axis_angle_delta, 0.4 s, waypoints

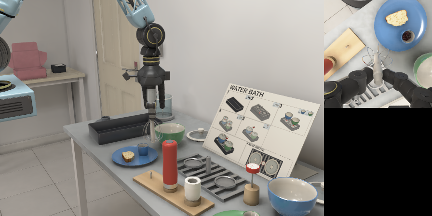R 563 -164 217, 0 0 -100, 58 82 0, 10, tips 0 -18 176, 30 101 173, 0 15 178, -30 100 173. Camera -15 -1131 571, 52 81 -29, 84 -54 -2

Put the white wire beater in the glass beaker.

position: 6.4 8.9 1.1; rotation: 0.35 -0.12 0.93 1.2; gripper: 0.0; thumb: 0.0 0.4 -0.1; index: 0.0 0.0 0.0; middle: 0.0 -0.6 -0.2; ring: 0.0 0.1 0.0
